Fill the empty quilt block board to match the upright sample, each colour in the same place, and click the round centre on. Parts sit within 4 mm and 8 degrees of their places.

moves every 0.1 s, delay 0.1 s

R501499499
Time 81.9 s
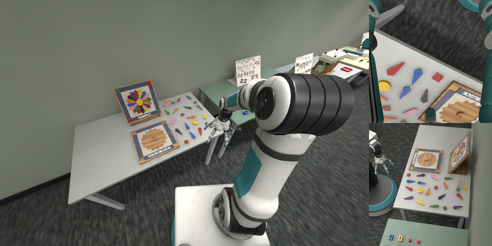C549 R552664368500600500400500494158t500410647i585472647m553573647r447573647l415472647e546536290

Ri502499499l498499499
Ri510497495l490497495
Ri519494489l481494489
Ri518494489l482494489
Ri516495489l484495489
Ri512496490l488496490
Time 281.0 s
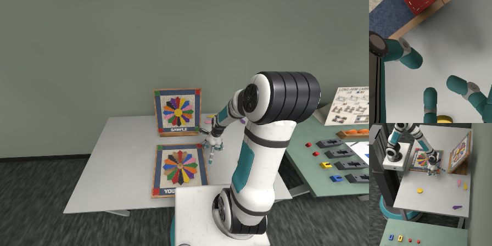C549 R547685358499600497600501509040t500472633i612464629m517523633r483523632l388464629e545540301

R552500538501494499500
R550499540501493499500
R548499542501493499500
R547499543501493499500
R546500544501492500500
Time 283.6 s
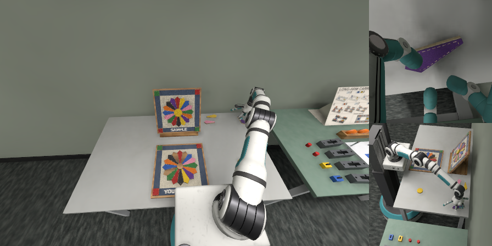C549 R622690430500600500587500549040t500472633i612464629m517523633r483523632l388464629e581601340

hold
R499506498499499500500
R499514497499498500500
R498518497500498500500
R499515498t500502500m499499500r501499500
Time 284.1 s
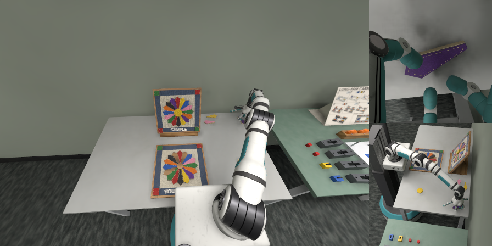C549 R622694429500600499586501551040t500472633i612464629m517523633r483523632l388464629e581603340

R499511498500499499500t500505500m497496500r503496500
R500506499t500505500
R499502500t500505500m497496500r503496500
Rt500504500m497496500r503496500
Rt500499500m497496500r500499500
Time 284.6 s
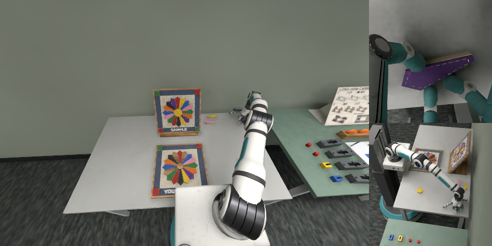C549 R622699429500600499586500552031t500477633i612464629m514519633r486520633l388464629e581605341

Rt500501499m499499499r501498499
Rt500502498i497501503r501498498l502501502
Ri496501504m500499499l503501503
R500498498t500503499i495501504r501498499
R500494499i495501504l504501503
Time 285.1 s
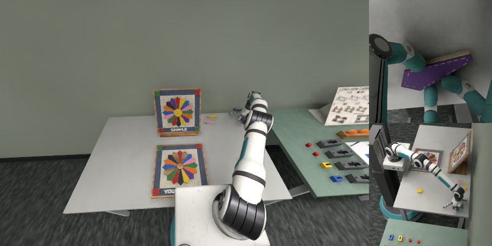C549 R622699429500600499586500552030t500477633i610464632m513518632r487519633l389464631e581605341

R499489498l505501504
R495482496500497500500i497501503
R489476492500493500500
R479473485500486500500l503501502
R469474477500479500500i502500498l502501502
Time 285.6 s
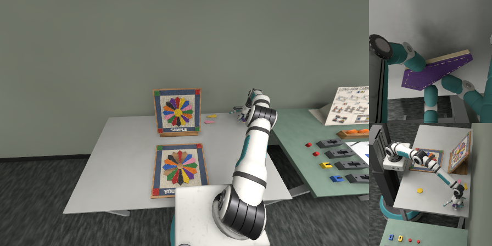C549 R619691427501600500582500558030t500477633i605466636m513518633r487519633l394465635e579597340

R461483471499474500500
R456493468499471500500r500497498
R455500466499470501500
R455499465499470501500
R456499465499470500500
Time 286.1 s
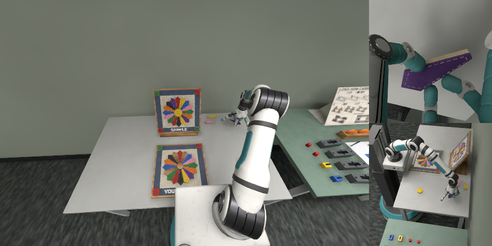C549 R598686411501600500543500590029t500477633i603467637m513518633r486519633l396466637e569570331

R455499465499470500500
R455499465499470501500
R456499465499470501500
R456499465499471501500
R455499465499471501500
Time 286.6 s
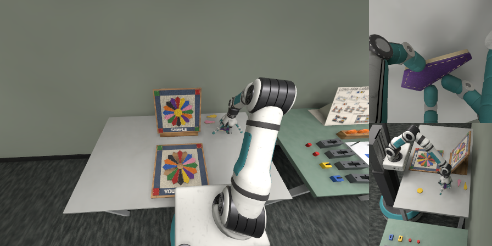C549 R574685393501600499489501599029t500477633i603467637m513518633r486519633l396466637e558555321

R455499466499470500500
R455499467500470500500
R455499467500470501500
R455499467499470501500
R454499468499470501500
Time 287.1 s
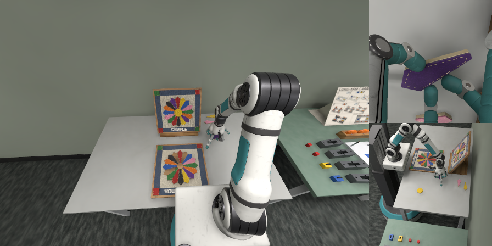C549 R550685375501600500438501578029t500477633i603467637m513518633r486519633l396466637e547546310

R453499470499470501500
R453500471499470501500
R453500473499470501500
R452499474499470501500
R452499475499469501500
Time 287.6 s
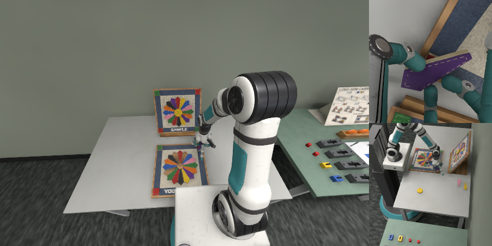C549 R525685360502600499406502533029t500477633i603467637m513518633r486519633l396466637e537541302

R451499478499469501500
R450499480499469501500
R449500483499468501500
R450501485499469502500
R454505489499472502500
